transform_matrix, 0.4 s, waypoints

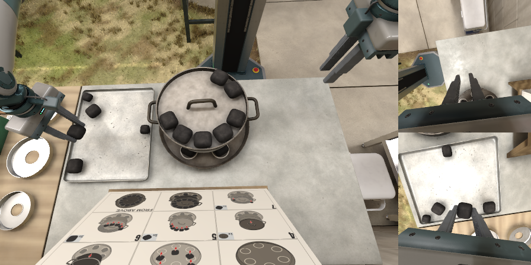R 609 -605 889, 1 0 -100, 95 -31 1, 43. L 527 115 1026, 0 0 -100, 100 -1 0, 27. Camera 823 -205 1426, -34 -2 -94, 2 100 -3
right matrix: 0.308 0.951 0.006 0.609 0.951 -0.308 0.000 -0.605 0.002 0.006 -1.000 0.889; gripper: 0.043
left matrix: 0.007 1.000 0.002 0.527 1.000 -0.007 0.000 0.115 0.000 0.002 -1.000 1.026; gripper: 0.027

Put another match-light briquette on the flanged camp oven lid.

right matrix: 0.191 0.982 -0.003 0.559 0.982 -0.191 -0.002 -0.468 -0.003 -0.003 -1.000 0.977; gripper: 0.040
left matrix: 0.007 1.000 0.003 0.527 1.000 -0.007 -0.001 0.115 -0.001 0.003 -1.000 1.025
